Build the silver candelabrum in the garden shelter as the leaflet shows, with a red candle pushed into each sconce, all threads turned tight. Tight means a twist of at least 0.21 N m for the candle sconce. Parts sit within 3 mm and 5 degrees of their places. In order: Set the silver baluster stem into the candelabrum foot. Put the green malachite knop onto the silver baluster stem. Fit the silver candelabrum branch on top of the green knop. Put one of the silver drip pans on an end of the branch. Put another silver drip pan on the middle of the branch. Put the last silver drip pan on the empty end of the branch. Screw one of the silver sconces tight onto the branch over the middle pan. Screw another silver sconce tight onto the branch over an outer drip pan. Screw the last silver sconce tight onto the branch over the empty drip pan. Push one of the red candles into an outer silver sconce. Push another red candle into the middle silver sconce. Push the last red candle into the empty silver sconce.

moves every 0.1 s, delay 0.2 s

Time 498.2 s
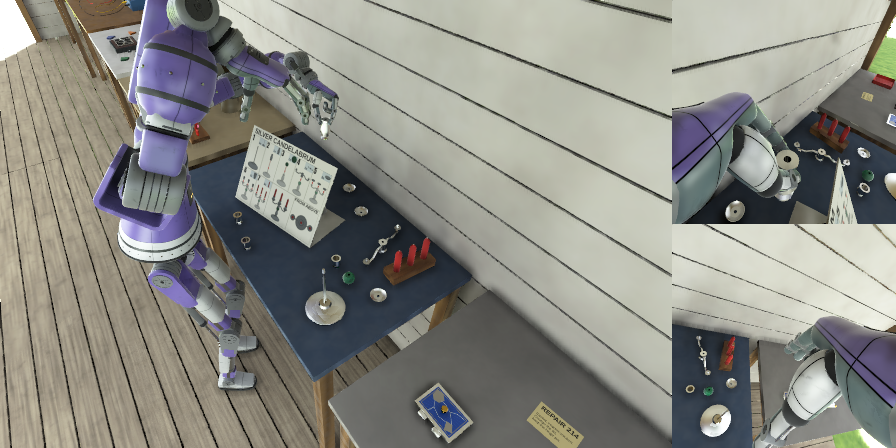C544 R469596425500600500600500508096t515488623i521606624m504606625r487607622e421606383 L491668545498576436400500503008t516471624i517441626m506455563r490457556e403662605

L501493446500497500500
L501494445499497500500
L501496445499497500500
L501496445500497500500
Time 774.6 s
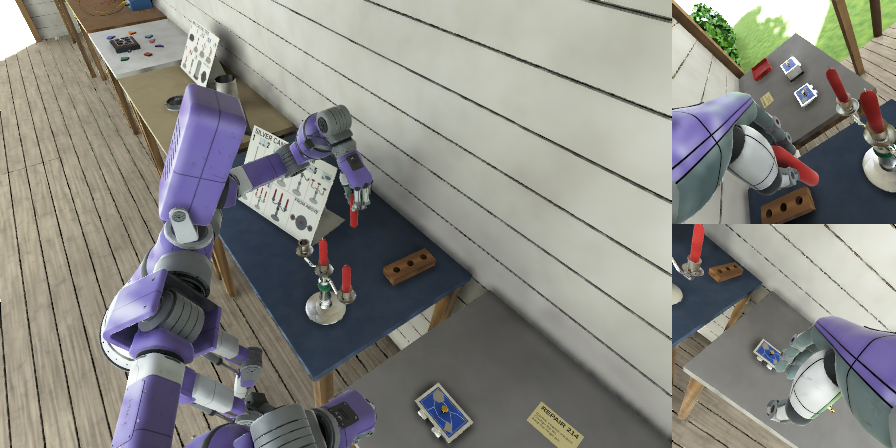C544 R502675306500600500577500564035t514522624i524572625m506572625r490540566e426668279 L508675448503600499447503585013t515469624i524440625m506440625r490457556e463681508

L452508492499518501500
L456511493499516502500
L465515495500510502500
L476516496500505502500
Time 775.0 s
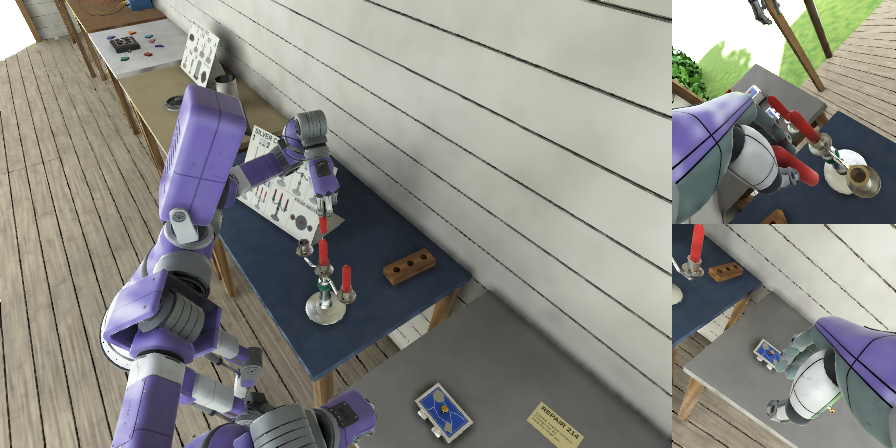C544 R502675306500600500577500564035t514522624i524572625m506572625r490540566e426668279 L487677444503600497472504596013t515469624i524440625m506440625r490457556e457684513

L488510498
hold
L500501500
hold
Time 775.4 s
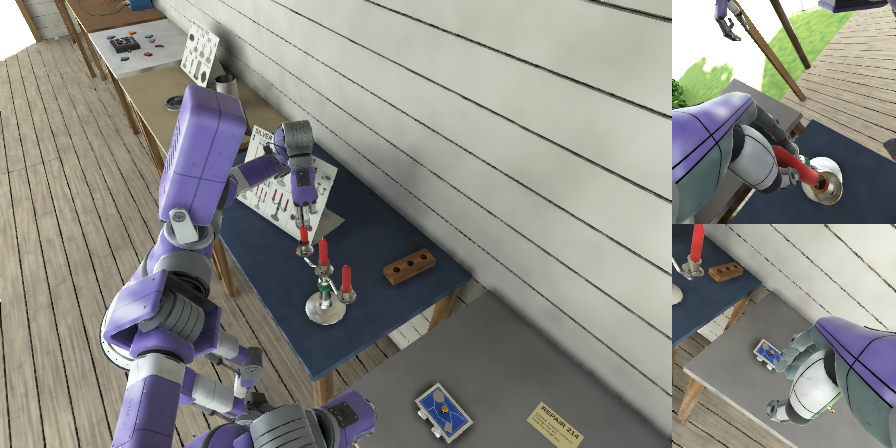C544 R502675306500600500577500564035t514522624i524572625m506572625r490540566e426668279 L476682443502600497482503598013t515469624i524440625m506440625r490457556e452687515

hold
L500502500501500500500
L500505499503500501500
L500506499
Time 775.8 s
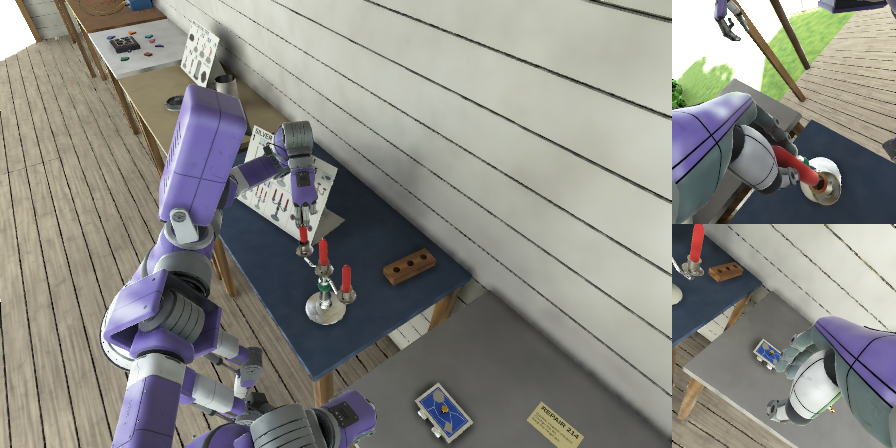C544 R502675306500600499577500564035t514522624i524572625m506572625r490540566e426668279 L476683443501600497481503598013t515469624i524440625m506440625r490457556e452687516

L500505500
L500505500
L500505500
L500506500t502484495
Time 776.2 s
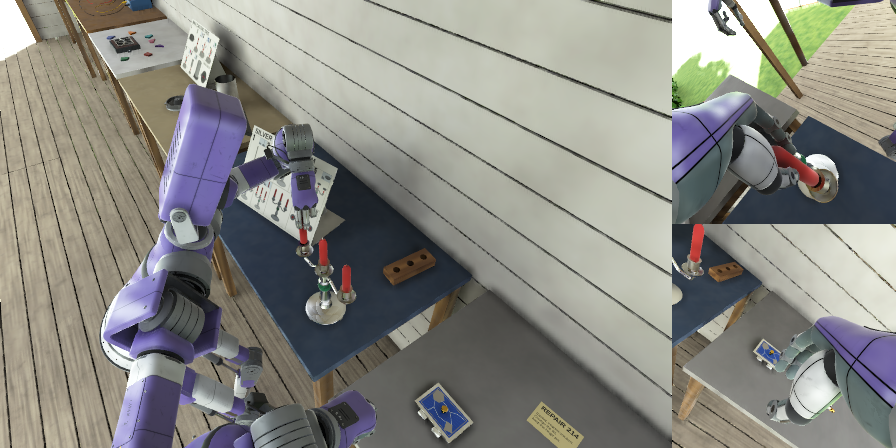C544 R502675306500600499577500564035t514522624i524572625m506572625r490540566e426668279 L476685443500600499481501598013t515469624i524440625m506440625r490457556e452688515

L500506500
L499505500
L499505500
L500505500
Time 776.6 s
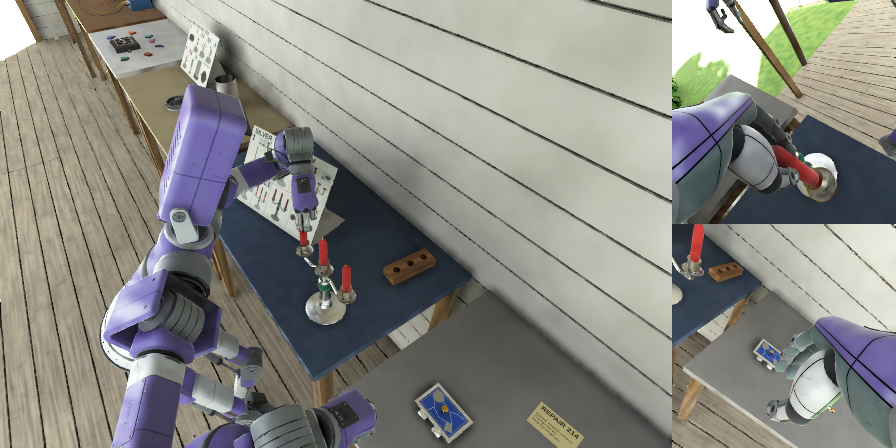C544 R502675306500600499577500564035t514522624i524572625m506572625r490540566e426668279 L476687443500600499481501598013t515469624i524440625m506440625r490457556e451689516

L501505500
L500506500
L500506500
L500505500
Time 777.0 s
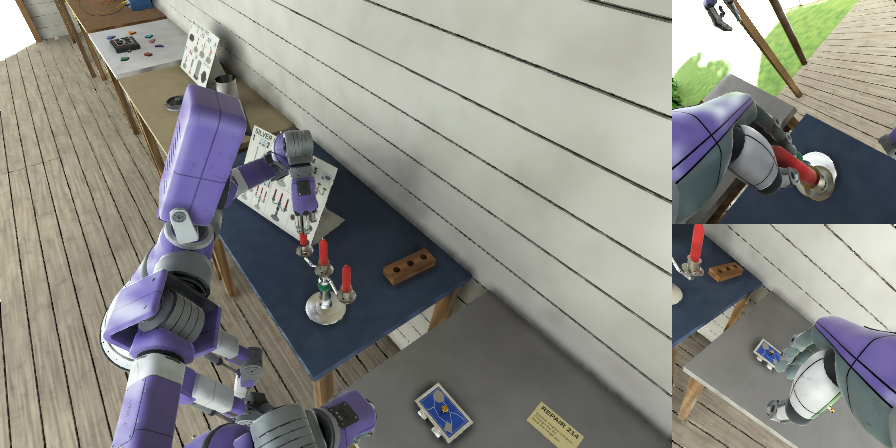C544 R502675306500600499577500564035t514522624i524572625m506572625r490540566e426668279 L475690443500600499481501598013t515469624i524440625m506440625r490457556e450691516

L500505500
L500505500
L500504500
L500500500
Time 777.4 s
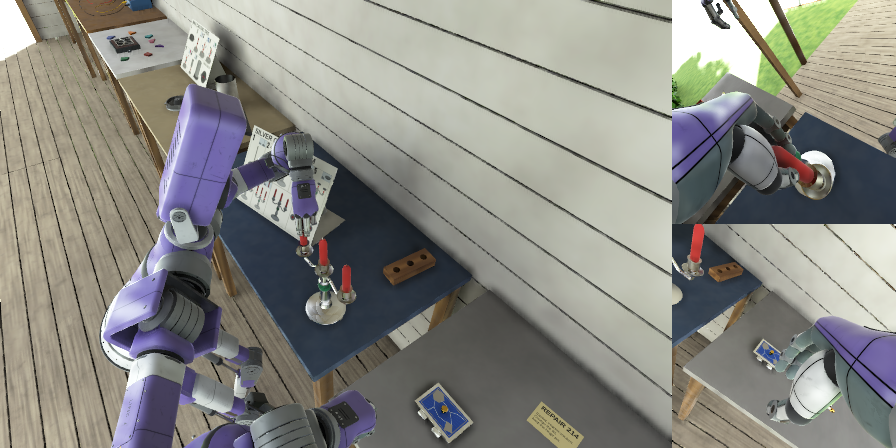C544 R502675306500600499577500564035t514522624i524572625m506572625r490540566e426668279 L475692443500600499481501598013t515469624i524440625m506440625r490457556e448692517

hold
hold
L500500500
hold
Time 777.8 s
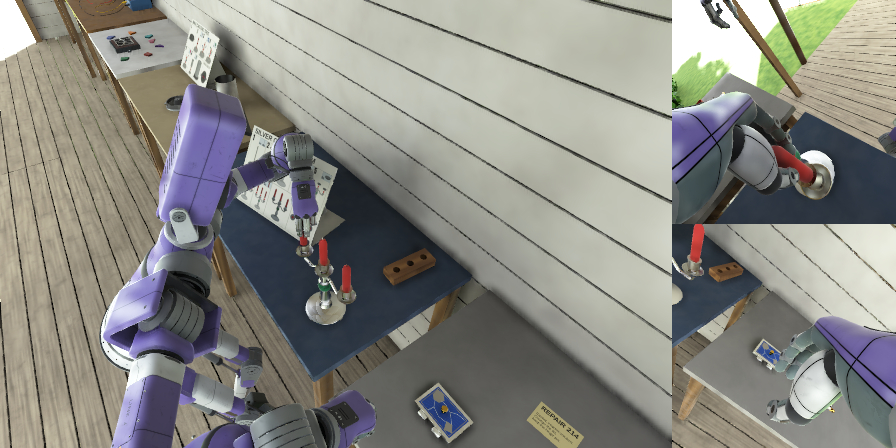C544 R502675306500600499577500564035t514522624i524572625m506572625r490540566e426668279 L475692443500600499481501598013t515469624i524440625m506440625r490457556e448692517

hold
Lt502489497i499506498m500505498
Lt500497499i500502499m500501499
Lt500501500i500499500m500499500
Lt500501500i500499500m500499500
Lt500502500i500498500m500498500
Lt500502500i500497500m500497500
Lt500506500i500492500m500492500r500501502
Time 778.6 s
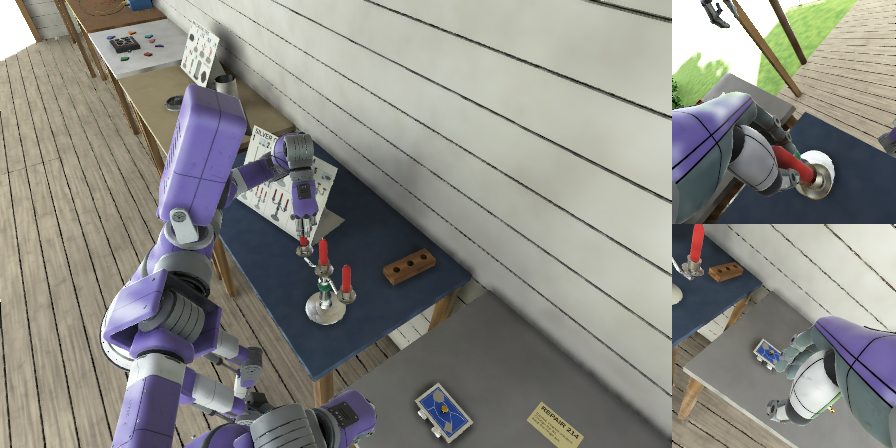C544 R502675306500600499577500564035t514522624i524572625m506572625r490540566e426668279 L475692443500600499481501598017t515471624i524439626m506439625r490457556e448692517

Lt500507500i500491500m500491500r500501505
Lt500505500r500502507
Lr500502506
Lr500501505
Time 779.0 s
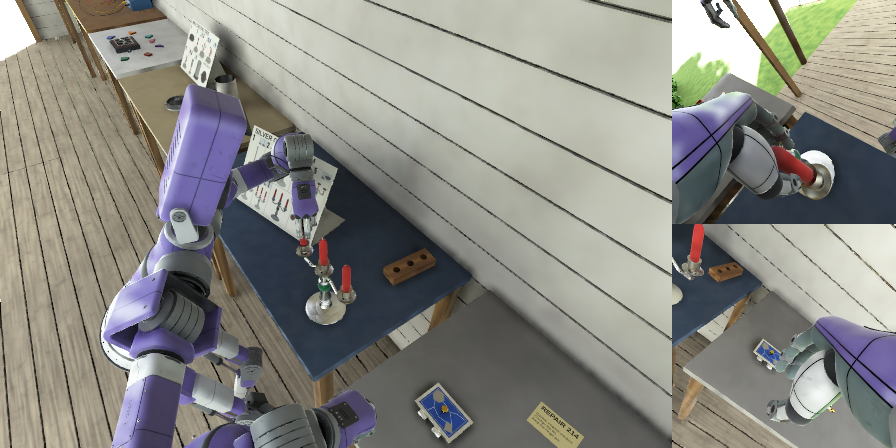C544 R502675306500600499577500564035t514522624i524572625m506572625r490540566e426668279 L475692443500600499481501598032t515477624i524430625m506430625r490458559e448692517

hold
Lr500500502
hold
L500497500
L500488500
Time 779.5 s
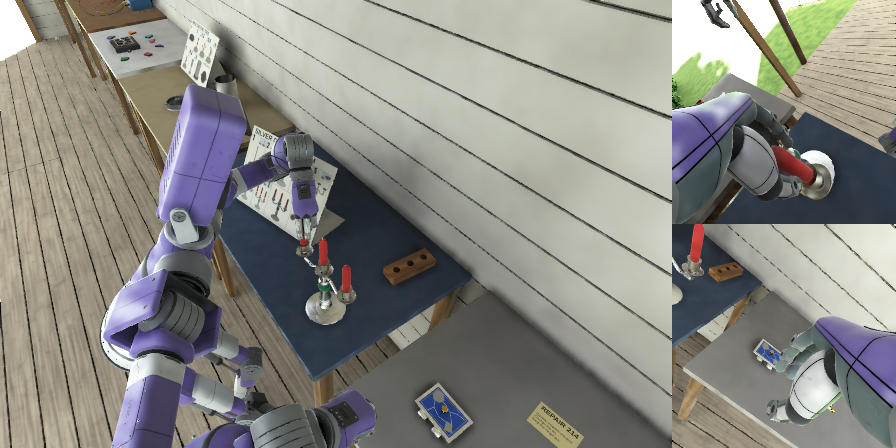C544 R502675306500600499577500564035t514522624i524572625m506572625r490540566e426668279 L475692443500600499481501598035t515478624i524429625m506428625r490460566e448692517

L500477500
L500465501500498500500
L500455503500495500500
L499451510500489500500
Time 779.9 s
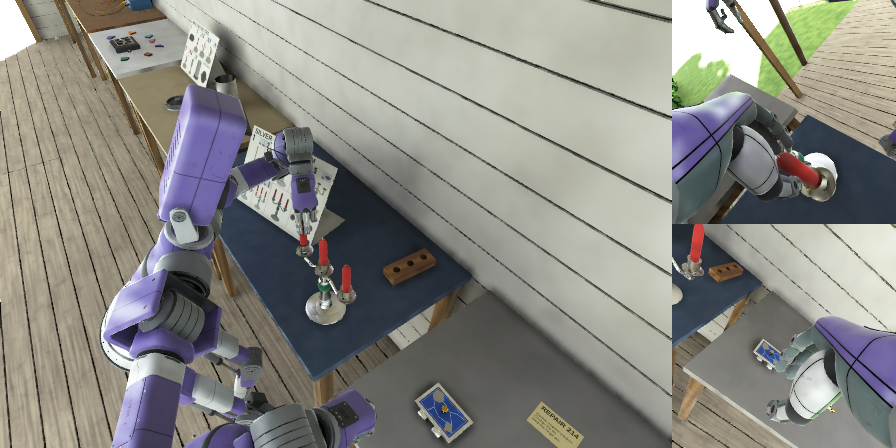C544 R502675306500600499577500564035t514522624i524572625m506572625r490540566e426668279 L475685443500600499481501598035t515479624i524429625m506428625r490460566e451689516

L498454519500484500500e491461511
L497464532500482500500e475467519
L497476539500484500500e465478522
L497492535500490500500e463490520
